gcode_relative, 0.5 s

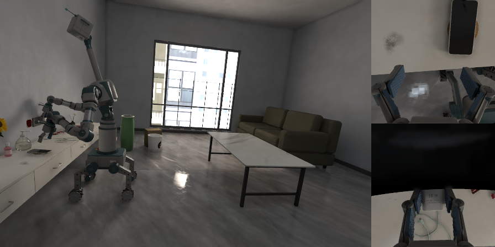R 682 -257 190, 38 -2 -93, -3 -100 1, 38. L 413 266 118, 35 -5 -94, -14 -99 0, 96. Base. Camera -392 1847 591, -18 -97 -17, -98 17 8

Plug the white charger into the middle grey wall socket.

T1 G91 G1 X3.1 Y0.7 Z-0.4 A0.0 B0.3 C-0.1 S0.2
